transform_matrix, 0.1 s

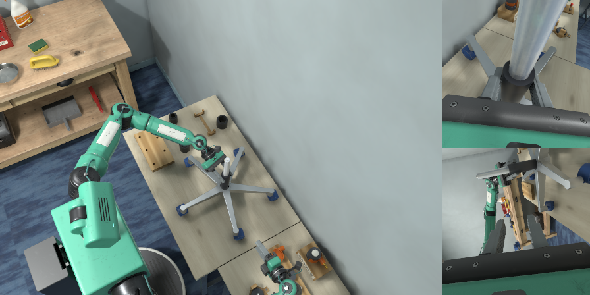R 569 -246 281, 1 97 -26, -1 -26 -97, 36. L 642 123 175, 22 -84 -49, -97 -26 0, 43. Base. Camera 182 -493 1781, 28 41 -87, 86 -51 4
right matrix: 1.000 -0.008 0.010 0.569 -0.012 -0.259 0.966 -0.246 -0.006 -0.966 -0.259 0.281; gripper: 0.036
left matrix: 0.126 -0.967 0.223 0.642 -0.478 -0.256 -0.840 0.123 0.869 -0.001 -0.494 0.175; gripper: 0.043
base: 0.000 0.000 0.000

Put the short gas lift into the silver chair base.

right matrix: 1.000 -0.008 0.010 0.569 -0.012 -0.259 0.966 -0.246 -0.005 -0.966 -0.259 0.281
left matrix: 0.124 -0.966 0.225 0.642 -0.480 -0.257 -0.839 0.125 0.868 -0.004 -0.496 0.159; gripper: 0.030
